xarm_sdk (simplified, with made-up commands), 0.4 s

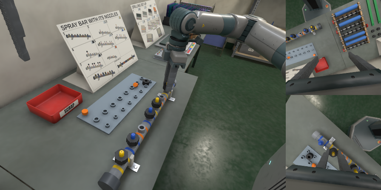R 489 -289 87, 0 1 -100, -72 70 0, 34. L 594 221 320, 0 0 -100, 0 100 0, 128. Base. Camera 243 244 470, 45 -65 -61, -77 -63 10
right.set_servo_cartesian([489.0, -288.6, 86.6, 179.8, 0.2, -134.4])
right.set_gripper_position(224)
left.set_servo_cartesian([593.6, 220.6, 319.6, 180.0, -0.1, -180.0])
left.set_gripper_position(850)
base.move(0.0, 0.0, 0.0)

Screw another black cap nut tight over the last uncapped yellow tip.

right.set_servo_cartesian([489.0, -288.1, 86.7, 179.8, 0.2, -145.8])
right.set_gripper_position(155)
left.set_servo_cartesian([593.5, 220.4, 319.6, 180.0, -0.2, -180.0])
